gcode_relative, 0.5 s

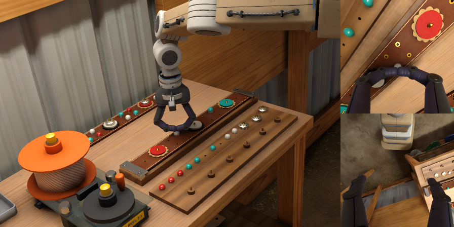R 283 15 304, 0 0 -100, 0 100 0, 126, tips 0 -74 146, 0 74 147. L 420 528 36, 0 0 -100, 34 94 0, 0, tips 0 7 128, 0 -5 129. Base. Camera -618 887 717, 83 -28 -49, -37 -92 -11

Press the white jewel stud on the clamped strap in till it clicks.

T1 G91 G1 X-1.1 Y-2.0 Z0.2
T2 G91 G1 X-0.5 Y-0.6 Z-12.5 A0.0 B0.0 C0.0 S0.6
T2 M100 (thumb) 0.0 -9.1 -7.1
T2 M100 (index) 0.0 12.8 -12.0
